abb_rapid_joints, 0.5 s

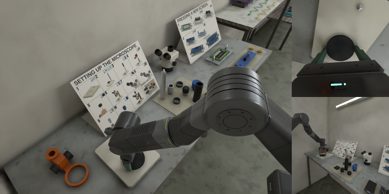R joints -4 63 63 0 54 1, 686 -22 817, -1 0 -100, 6 -100 0, 92. Torso joints 472. Base. Camera 486 311 1564, 26 -65 -72, -94 -34 -3
MoveAbsJ [-4.0,62.9,63.0,-0.1,54.3,0.8], vmax, fine, tool0;
g_MoveTo 92.1;
Set_torso [472.4];
Set_base [0.0,0.0,0.0];

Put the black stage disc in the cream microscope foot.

MoveAbsJ [-4.0,63.2,63.1,0.0,53.8,0.7], vmax, fine, tool0;
g_MoveTo 104.1;
